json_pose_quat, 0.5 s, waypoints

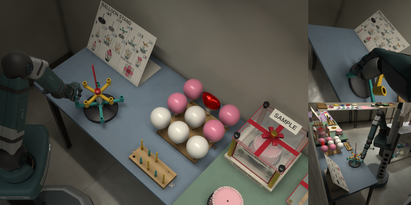R 203 439 123, -3 -2 -100, 37 93 -2, 1, tips 16 38 124, 21 53 125, 4 55 125. Base. Camera 574 -633 1597, 1 58 -82, 100 -1 1
{"arm": {"position": [0.203, 0.439, 0.123], "rotation": [0.012, -0.188, -0.982, 0.010], "gripper": 0.001, "thumb": [0.016, 0.038, 0.124], "index": [0.021, 0.053, 0.125], "middle": [0.004, 0.055, 0.125]}, "base": [0.000, 0.000, 0.000]}

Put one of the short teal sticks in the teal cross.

{"arm": {"position": [0.202, 0.439, 0.106], "rotation": [0.012, -0.189, -0.982, 0.012], "gripper": 0.000, "thumb": [0.016, 0.052, 0.119], "index": [0.020, 0.045, 0.122], "middle": [0.005, 0.046, 0.120]}}
